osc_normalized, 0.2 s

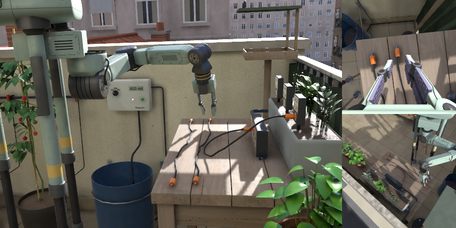R 679 135 61, 20 26 -94, 90 -43 7, 30. Base. Camera 315 -1188 401, 15 96 -25, 99 -17 -4

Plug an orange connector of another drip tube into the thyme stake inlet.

[0.029, 0.060, -0.083, -0.146, 0.116, 0.076, 0.49, 0.000, 0.000, 0.000]
